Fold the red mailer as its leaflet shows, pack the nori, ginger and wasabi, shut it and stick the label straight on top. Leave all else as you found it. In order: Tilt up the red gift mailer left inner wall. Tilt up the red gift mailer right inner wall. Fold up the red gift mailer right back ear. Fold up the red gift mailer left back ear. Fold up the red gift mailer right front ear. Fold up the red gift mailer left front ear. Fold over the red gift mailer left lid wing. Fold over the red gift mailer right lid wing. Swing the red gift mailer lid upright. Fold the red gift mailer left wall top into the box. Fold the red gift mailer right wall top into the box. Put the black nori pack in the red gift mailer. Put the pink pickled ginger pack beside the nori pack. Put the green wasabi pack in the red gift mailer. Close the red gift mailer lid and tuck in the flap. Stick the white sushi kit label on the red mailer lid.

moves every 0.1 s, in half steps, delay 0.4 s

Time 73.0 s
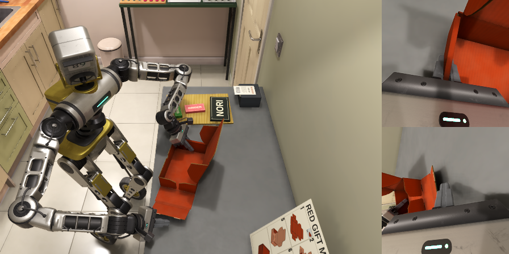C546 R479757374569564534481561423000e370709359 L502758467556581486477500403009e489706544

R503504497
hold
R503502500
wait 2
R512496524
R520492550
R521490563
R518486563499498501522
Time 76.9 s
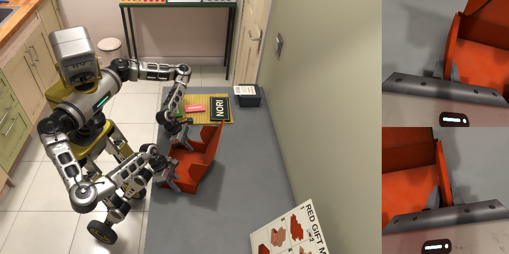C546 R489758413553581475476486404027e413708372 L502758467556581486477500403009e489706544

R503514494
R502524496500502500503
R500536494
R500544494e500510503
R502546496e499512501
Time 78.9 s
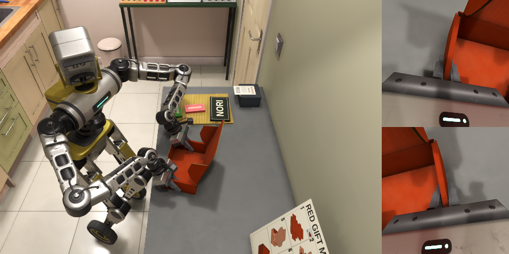C546 R489758413555582486475500403013e408709369 L502758467556581486477500403009e489706544

R504492499486498502500
R499498484474500505500
R498502480479500504500
R499502487
R500504492
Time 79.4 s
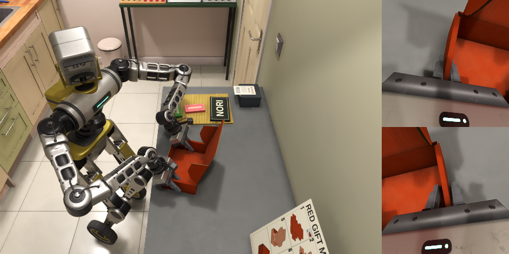C546 R490757413556581484476498403026e409709369 L502758467556581486477500403009e489706544

R502508496
R501514499
R501524499
R501536499e500510503
R501544499e501512504
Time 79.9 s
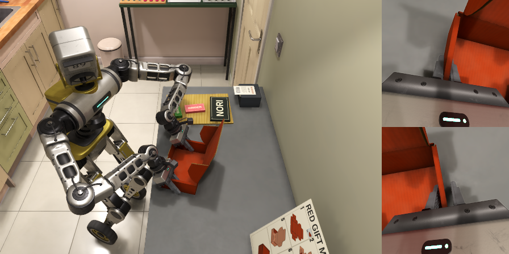C546 R489757410555580475477486404026e411708370 L502758467556581486477500403009e489706544

R500552497
R500558497
R502558496
R502558496
hold
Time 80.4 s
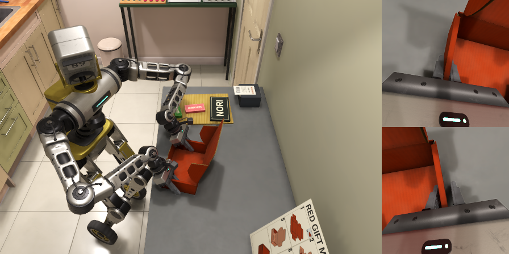C546 R489759410555580476477487404026e411708370 L502758467556581486477499403009e489706544

R503552494
R504534496
R506518497497502494487
R507508504510502488500
R508506503519504485500
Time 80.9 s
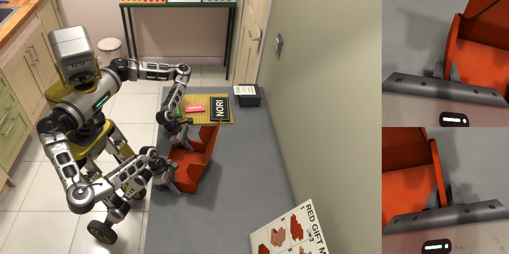C546 R489759411552582477477488403026e411708371 L502758467556581486477499403009e489706544

R507504504514502489497
R506506500504500493500
hold
hold
R504492507500498497519 L500498492500500497521
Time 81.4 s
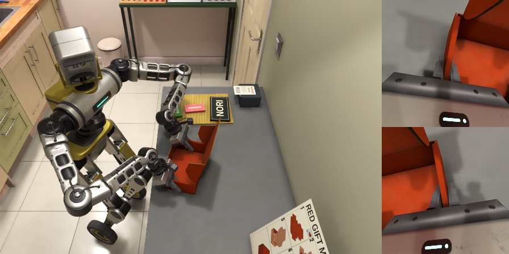C546 R489759412555582485476499403012e409709369 L502758467556581486477500403009e489706544

R502474514501498499522 L496474484500500497524
R480444514e499468493 L479440492
R456424506500498500506 L460420516
R452424493501490504500 L461416537500498500500e502458523
R459438483504482510506 L475424552e498458541
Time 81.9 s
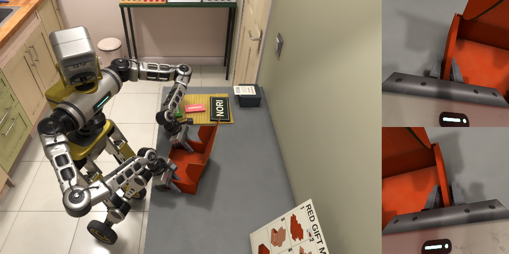C546 R490757413557581486476500403033e408709369 L502757466556582486477500403032e489706544

R472460477508474514500 L498442571e487468573
R485478473509470516505 L519460587500502500508e472474601
R494490470509470516500 L533476590506510503500
R495494469509470516505 L537488583508518506506
R495494469509468516500 L538500566511526509500
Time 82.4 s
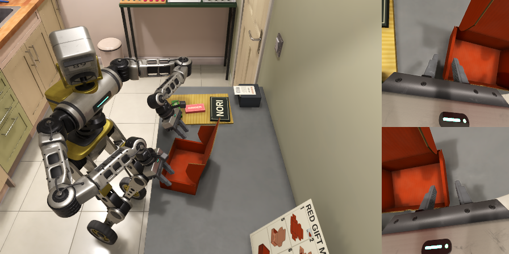C546 R480739412554584494486501401045e402699364 L494737474557581486477500403033e489697547

R495496469508468517505 L537510553512532510507
R497496470508468517500 L537514545514532509500
R497496470508468517505 L534516542514532509507
R497496470508470514500 L533516540515534510500
R497496470508470514506 L534514542514534509507
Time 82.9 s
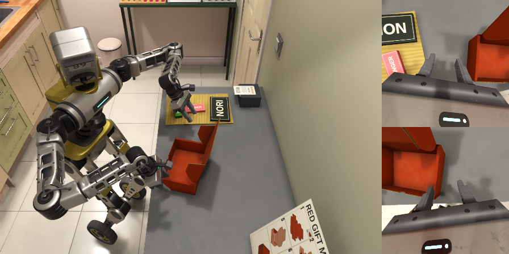C546 R478736404539591515514510402060e394697360 L503733496550585483462504408054e478693575

R497496470508468517500 L536514541512532510500
R497496470508468517505 L536516541512532510507
R497496470509468516500 L534516542514534509500
R495494472508472514500 L533514540514534509507
R498496483504482510500 L533514540515532510500
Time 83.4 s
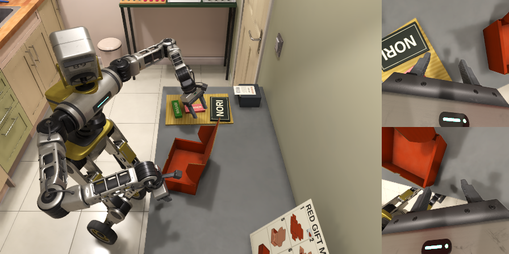C546 R477735395518593531539522411071e397696361 L512737507537591481435510425068e469693585

R499500496 L533514540515532510507e509496495
L533516540514534509500e510494490
L534514542514534509507
L534514542512532510500
L533514540514532509507
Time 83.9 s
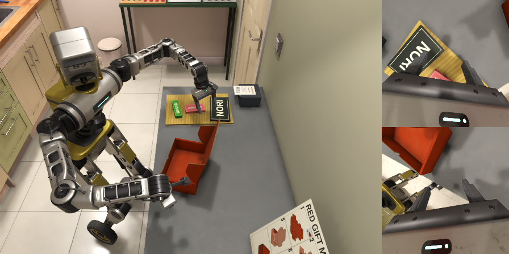C546 R476733389498592540555534424076e406695365 L522741518522596484414510449089e468694586

L533514540514532509500
L536514541514532509507
L536516541514534509500
L532514539514532509500
L519508523508518506500
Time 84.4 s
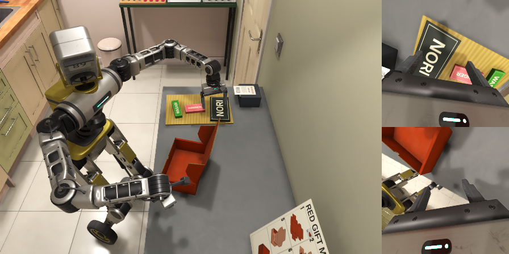C546 R476733389498592539555534424076e406695365 L530744529509599490403507476103e472693583

L507502507504506502500
hold
hold
hold
hold
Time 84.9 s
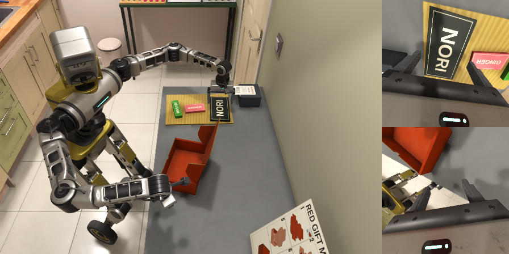C546 R476733389498592539555534424076e406695365 L538747538499600500400499503110e477694576

hold
R499500501 L499498501
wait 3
L501528501
L501552501497500500500
L501548501
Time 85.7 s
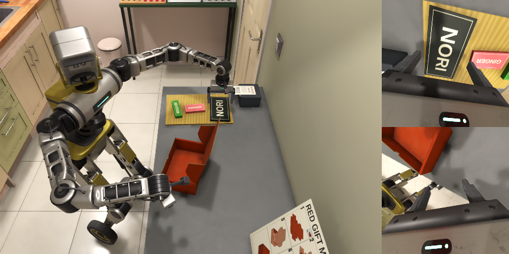C546 R476733389498592539555534424076e406695365 L538747539500600501400500503110e477694576

L501528501
R499500499 L500520500
L500520500
R500500500 L501512499
hold
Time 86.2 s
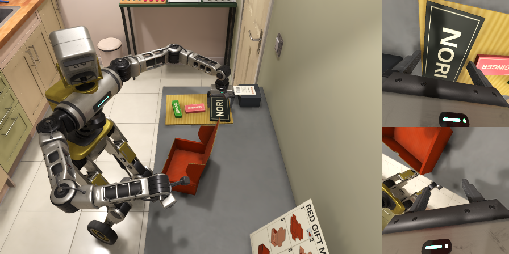C546 R476733389498592539555534424076e406695365 L538755539500600499400500503110e477696576

hold
L500500500500500500497
hold
L500500500500500500497
hold
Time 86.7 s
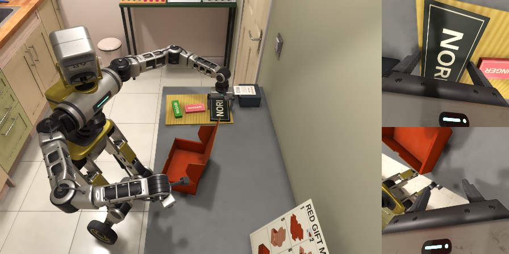C546 R476733389498592539555534424076e406695365 L538759539500600499400500503110e477698576

L500500500500500500497
hold
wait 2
L496466498e497484506
L489432491500502500500e498470507
L468434469500504500500e496476507
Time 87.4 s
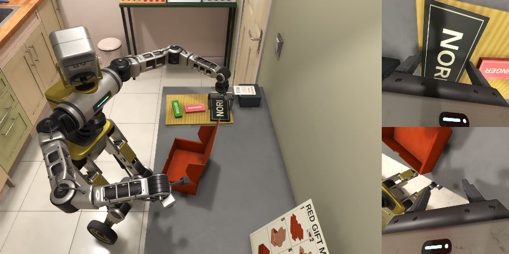C546 R476733389498592539555534424076e406695365 L538759539500600499400500503103e477698576

L446456449500506500500
L434472436500508500500
L430480432500510500500
L428484430500510500500
L427484432500510500500
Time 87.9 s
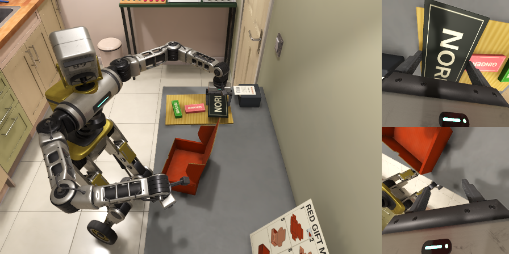C546 R476733389498592539555534424076e406695365 L533747534500600499400500505103e476694577

L428482430500510500500
L428484430500510503500
L428484430500508503500e519490468
L430484429499508501500e524488461
L434486425500508500500e527490455
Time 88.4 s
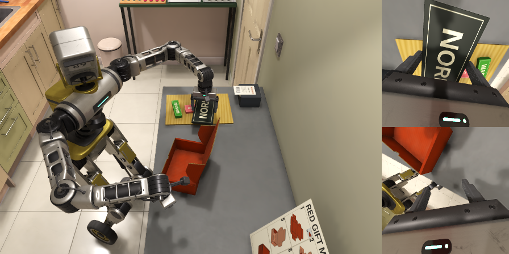C546 R476733389498592539555534424076e406695365 L514742516501600500401501514103e476693578

L441490421500508500500e531492437
L456494413e533494424
L466498406e532498412
L471502403e526494406
L476504402
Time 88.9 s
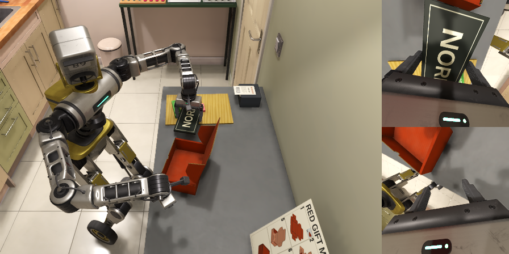C546 R476733389498592539555534424076e406695365 L496738496501600500402501522103e482690568

L476502402
L476502402
L478502402
L488504404
L516510410
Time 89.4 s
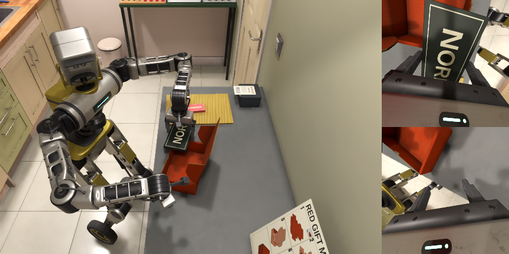C546 R476733389498592539555534424076e406695365 L487738470500600500403500523103e490689544

L542516425
L534512457
L515504486
hold
hold
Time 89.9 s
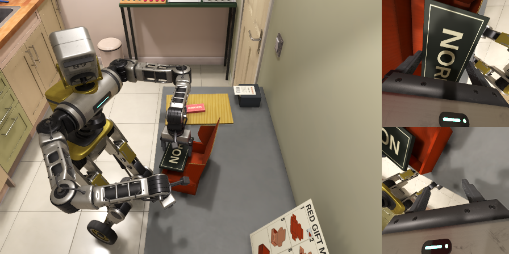C546 R476733389498592539555534424076e406695365 L486739444500600500403500523103e489690518

hold
hold
L514534498e500512497
L527568494e499526496
Re496494498 L520586495
L507584499
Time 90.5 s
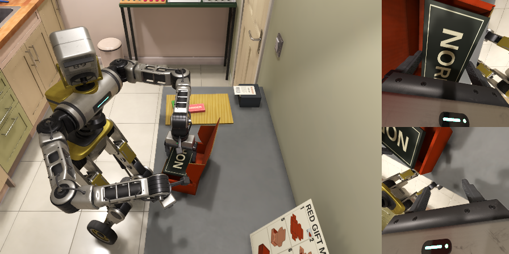C546 R476733389498592539555534424076e406695365 L490740440500600500403500523103e488690512

L500560500
L500532500
L499510499
L499506501500500500506
hold
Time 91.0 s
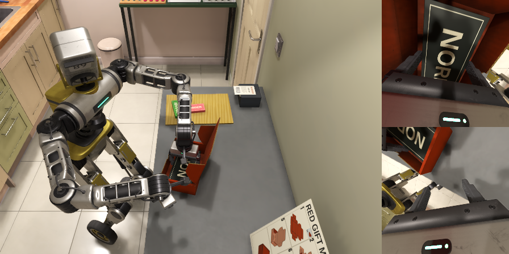C546 R476734389498592539555534424076e406694365 L493755440500600500403500523103e488698511

L500502500
hold
L500492500
L500466500
L500434500
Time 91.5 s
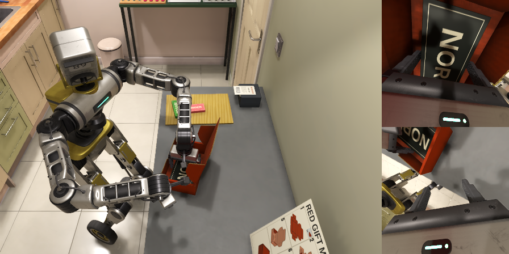C546 R476733389498592539555534424076e406695365 L493761440500600500403500523109e487700511

L500410500
L496406504500500500497
L465430525e506460524
L438460551500500500497e512474547
L454480577e515490577
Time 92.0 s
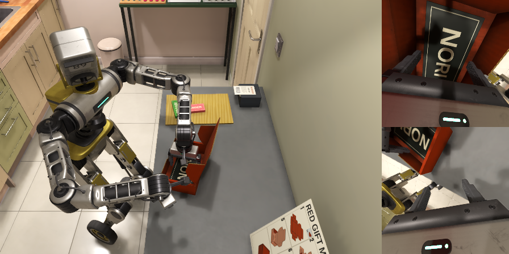C546 R476733389498592539555534424076e406694365 L493754440500600500403500523109e488697512

L486492596501500501497e513500592
L511498605e507502601
L521502607501500501497e500504608
L526502605
L526502605501502501497
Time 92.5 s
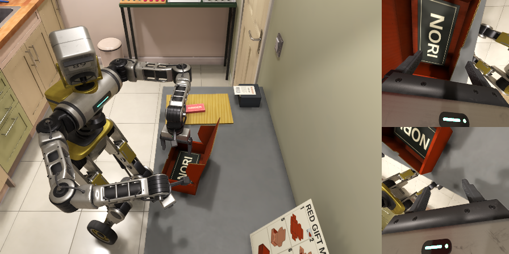C546 R476733389498592539555534424076e405694365 L484738449501600499403501523103e490689522

L527504604501506501500
L524506601500512500497
L520510588500522500500
L517510573500532500500
L515510560501536501500
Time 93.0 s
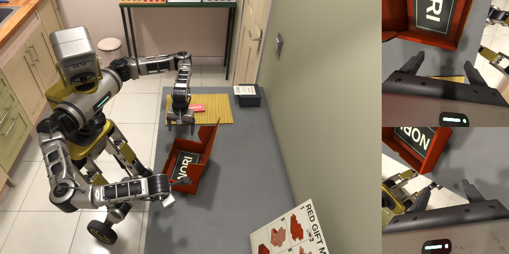C546 R476733389498592539555534424076e405694365 L489737478500600500403500524094e489690550

L514510553503538500500
L513512551501538499500
L513512551500538500500
L511510550500538500500
L511510550500538500500
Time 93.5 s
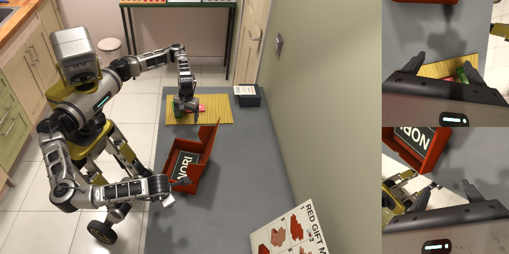C546 R476733389498592539555534424076e405694365 L494740500500600499411500545091e480692571

L513510551500538500500
L513512551500538500500
L511512550500538500500
L511510550500538500500
L513510551501538499500
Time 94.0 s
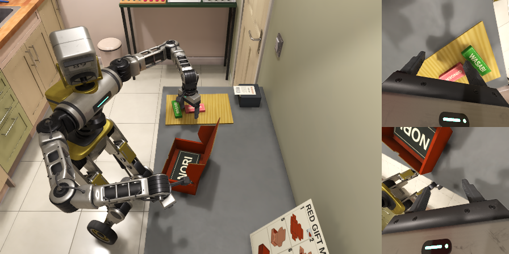C546 R476733389498592539555534424076e405694365 L498743514500600499433500574091e472693582

L513510551501538499500
L511510550500538500500
L512510547500534500500
L506506530500522500500
hold
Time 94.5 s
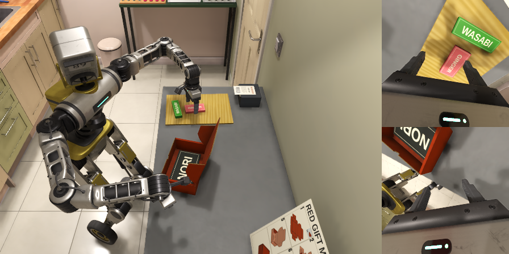C546 R476733389498592539555534424076e405694365 L501746528500600500463500593091e464694590

L500500500500500500497
L500500500500500500496
hold
L500500500500500500497
hold
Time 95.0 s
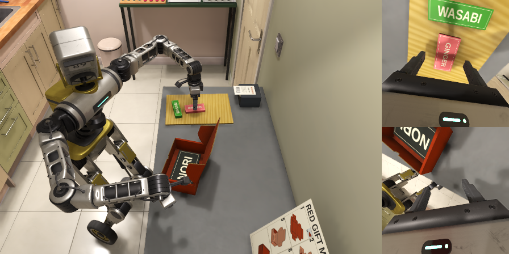C546 R476733389498592539555534424076e405694365 L503748538500600500486500599091e458694594

L500500500500500500497
hold
L500500500500500500497
hold
L500500500500498500497
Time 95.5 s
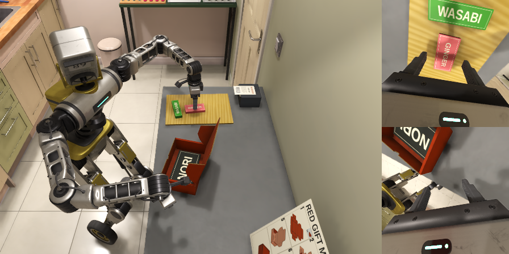C546 R476733389498592539555534424076e405694365 L503748538500600500486500599084e458694594

hold
L500500500500500500497
hold
L500508500
L500530503501498499500
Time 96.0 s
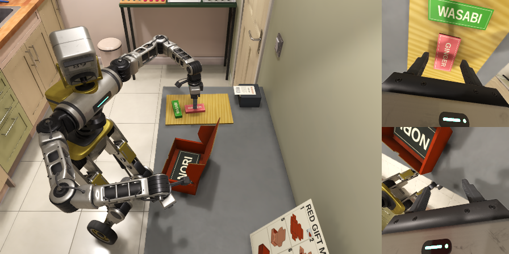C546 R476733389498592539555534424076e405694365 L503748538500600500486500599075e458694594

L498546504
L498540504
L500526503
L500520500500500500497
L500518500500500500496
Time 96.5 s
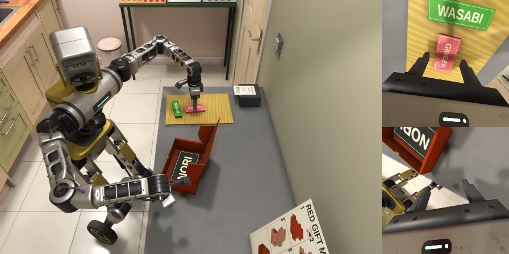C546 R476733389498592539555534424076e405694365 L503750538500600500485500599072e458694594

hold
hold
L500500500500500500497
hold
L500500500500500500497
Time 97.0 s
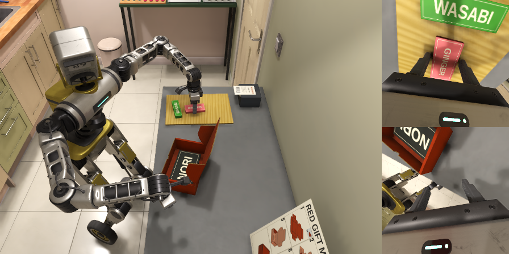C546 R476733389498592539555534424076e405694365 L503758538500600500485500599068e458695594

hold
L500500500500500500497
hold
L500500500500500500497
hold
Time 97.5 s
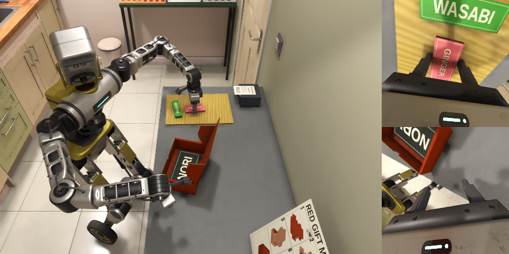C546 R476733389498592539555534424076e405694365 L503759539500600500485500599062e458695594

L500500500500500500497
hold
hold
hold
L499464496500496500500
L497432489500490500500
